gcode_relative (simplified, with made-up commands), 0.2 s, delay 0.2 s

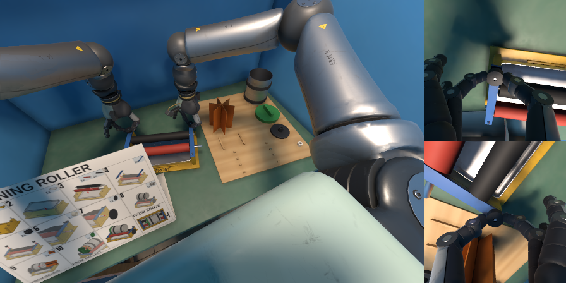R 574 -157 920, 5 3 -100, 93 37 6, 20, tips 0 -20 144, 23 77 145, 0 18 146, -23 79 145. L 660 88 920, 2 6 -100, -29 -96 -6, 19, tips 0 19 144, 23 -77 145, 0 -18 146, -23 -78 145. Base. Head -27 54. Camera 122 -35 1414, 53 -27 -81, -45 -89 0

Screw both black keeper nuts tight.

T1 G91 G1 X0.0 Y0.0 Z0.0 A0.0 B0.0 C0.0 S22.5
T1 M100 (middle) 0.0 1.2 -0.7
T2 G91 G1 X-0.4 Y-0.6 Z0.2 A0.0 B0.0 C0.0 S21.9
T2 M100 (middle) 0.0 -1.1 -0.8
